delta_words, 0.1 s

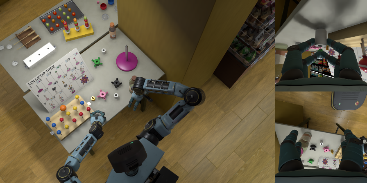R 49 1654 614, 0 100 0, -58 0 -81, 112, tips 19 -66 131, 19 66 131, -19 66 131, -19 -66 131. L -213 1843 578, -6 68 73, -100 0 -8, 21, tips 19 18 130, 19 -20 131, -19 -5 126, -19 5 126. Base. Camera 1897, 2 93 37, 100 -3 0

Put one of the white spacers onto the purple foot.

R right 0 tipaway 0 L left 5 up 53 near 8 tipaway 0 close 15t500470484i500546468m500529478r500471478
